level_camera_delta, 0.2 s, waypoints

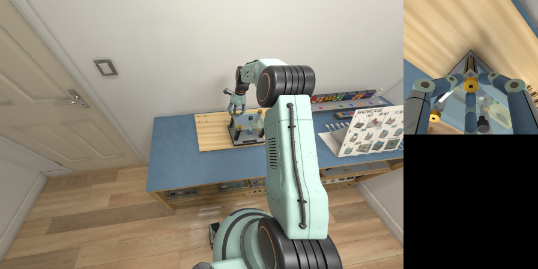R 207 594 618, 1 100 -1, 94 0 35, 28, tips 0 -22 146, 19 11 146, -19 11 146. Base. Head -7 53. Camera 764, 0 80 60, 100 0 0

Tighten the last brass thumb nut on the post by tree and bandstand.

R500500500500445501501t500500500i500500500m500500500 B500500500
